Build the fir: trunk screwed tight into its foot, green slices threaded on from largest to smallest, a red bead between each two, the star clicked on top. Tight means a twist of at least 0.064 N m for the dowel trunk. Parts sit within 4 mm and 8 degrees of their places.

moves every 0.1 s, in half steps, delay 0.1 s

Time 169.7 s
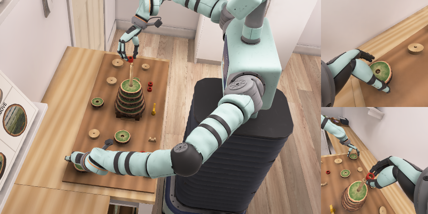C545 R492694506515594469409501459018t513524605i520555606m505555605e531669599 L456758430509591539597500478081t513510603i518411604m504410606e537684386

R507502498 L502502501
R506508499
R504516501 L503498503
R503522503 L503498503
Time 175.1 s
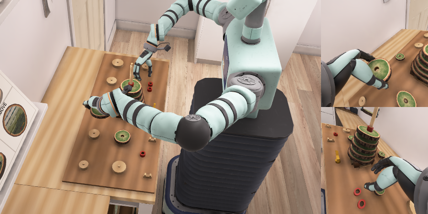C545 R509746538519593470414501449038t513513605i520565605m505565605e560695625 L470718463515591538593501462074t513503604i518415606m504416605e537658388

R532534505499496502500 L532418569501512498500e487464526
R525530504 L532420572500510500500e485460531
R516524503 L534426576500510500500e482464535
R507520501 L533444573501510498500e480470538
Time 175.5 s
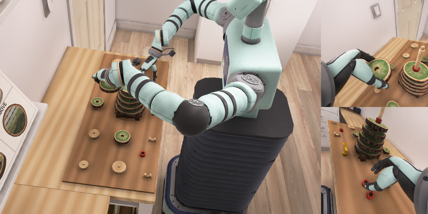C545 R514753539519593469415500447038t513513605i520565605m505565605e565699627 L477701478518592536589500455075t513503605i517416606m504416605e535649393

R503516500 L532470569500508500500e477478538
R503512500 L526488557500506500500e478488534
R503506500 L520492542
L516496528502504501500
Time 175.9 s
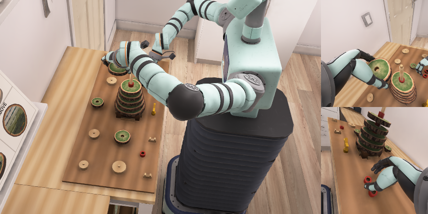C545 R515757540519593469415500447038t513513605i520565605m505565605e566701626 L483695492520592535587500450075t513503605i517416606m504416605e531644401

R503498497 L511496519
L508498512
L505498507
L505498504
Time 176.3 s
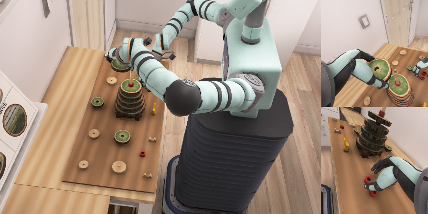C545 R515758539519593469415500447038t513513605i520565605m505565605e566702626 L485695497520591535586500449075t513503605i517416606m504416605e529643404

hold
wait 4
R501496498 L503498497
Lt499496500i500503501
L503498497
